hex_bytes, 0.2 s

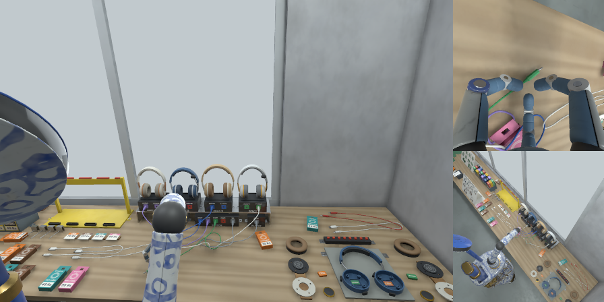R -329 752 778, -37 89 -26, -85 -22 47, 20, tips 0 -18 132, 16 9 132, -15 9 133. Base. Camera 784, -1 33 94, 100 4 0

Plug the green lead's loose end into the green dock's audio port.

7F780691B8047F07E6DA0800800800800800800800800800800800800
